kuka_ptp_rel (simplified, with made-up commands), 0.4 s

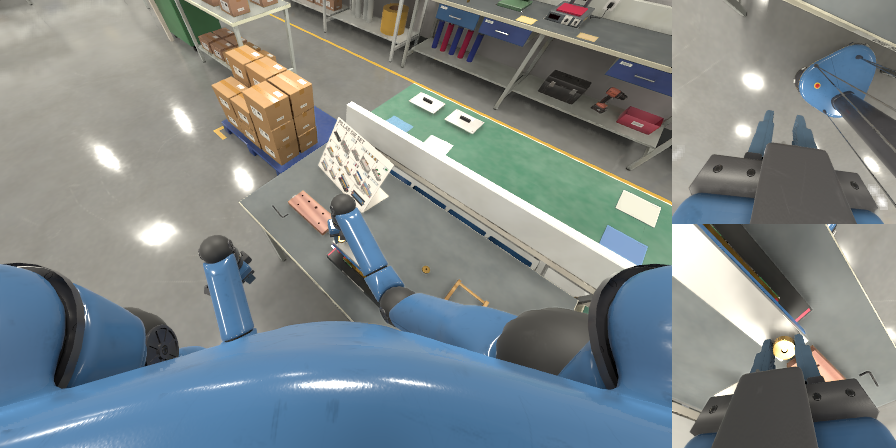R joints -26 15 86 0 -101 -166, 484 -20 143, 0 0 -100, -21 98 0, 31. L joints 20 -14 125 0 -111 -57, 324 304 179, 0 0 -100, -60 -80 0, 30. Torso joints 839. Base. Head 0 60. Camera 97 0 928, 50 0 -87, 0 -100 0

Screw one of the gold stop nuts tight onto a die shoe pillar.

R: PTP_REL {A1 -0.01, A2 0.11, A3 -0.41, A4 -0.04, A5 0.22, A6 27.21}
R: GRIP(0.7)
L: PTP_REL {A1 -0.04, A2 0.07, A3 -0.08, A4 -0.01, A5 -0.01, A6 0.04}
